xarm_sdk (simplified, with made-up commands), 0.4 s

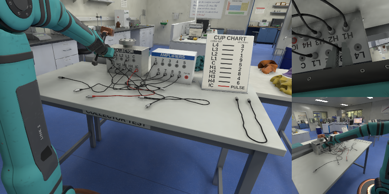R 776 128 105, 80 -3 -59, 4 100 0, 9. Camera -182 -386 364, 86 26 -43, 30 -95 3
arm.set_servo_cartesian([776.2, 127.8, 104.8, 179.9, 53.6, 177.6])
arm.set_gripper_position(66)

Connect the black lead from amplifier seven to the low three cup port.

arm.set_servo_cartesian([784.2, 128.5, 105.8, 179.9, 54.2, 177.6])
arm.set_gripper_position(1)
